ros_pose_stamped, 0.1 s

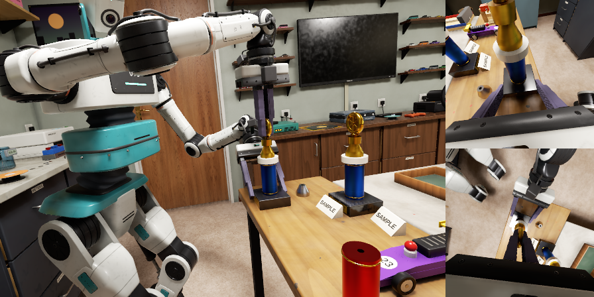R 521 -8 941, 0 0 -100, 82 57 0, 10. L 511 17 760, 27 -67 -69, -93 -37 0, 85. Camera 586 -629 1031, -28 94 -20, 96 27 -10
right_pose: {position: {x: 0.5210, y: -0.0076, z: 0.9413}, orientation: {x: -0.466, y: -0.885, z: 0.000, w: 0.001}}
right_gripper: {position: 0.0103}
left_pose: {position: {x: 0.5114, y: 0.0166, z: 0.7602}, orientation: {x: 0.762, y: -0.514, z: 0.325, w: 0.222}}
left_gripper: {position: 0.0848}

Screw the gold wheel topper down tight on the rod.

right_pose: {position: {x: 0.5210, y: -0.0077, z: 0.9403}, orientation: {x: -0.588, y: -0.809, z: 0.000, w: 0.001}}
right_gripper: {position: 0.0503}
left_pose: {position: {x: 0.5114, y: 0.0165, z: 0.7603}, orientation: {x: 0.763, y: -0.514, z: 0.324, w: 0.221}}
left_gripper: {position: 0.0710}
